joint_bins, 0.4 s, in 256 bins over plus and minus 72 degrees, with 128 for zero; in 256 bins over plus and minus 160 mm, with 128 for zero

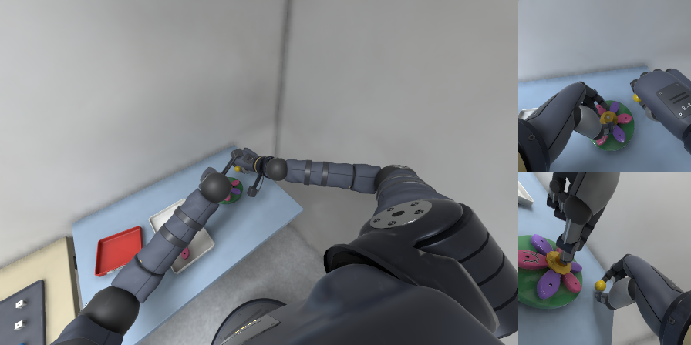R joints 28 57 -52 107 2 -30 47, 586 -248 35, 51 -2 -86, 78 42 46, 9, tips 16 30 124, 15 64 125, 6 45 63, -10 42 56, -22 42 51. L joints 42 -5 -65 88 -1 -84 98, 532 -164 58, 16 -44 -88, -94 -34 0, 19, tips 15 -23 124, 15 -70 125, 6 -43 75, -10 -40 66, -21 -39 60. Torso joints 719. Base. Camera 116 -43 587, 55 -36 -75, -54 -84 0

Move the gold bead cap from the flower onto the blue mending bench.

128 128 128 128 128 128 128 0 128 128 128 128 128 128 128 128 128 128 128 128 128 128 128 132 131 118 125 131 133 138 50 128 128 128 128 128 128 128 128 128 128 128 128 128 128 128 129 128 128 128
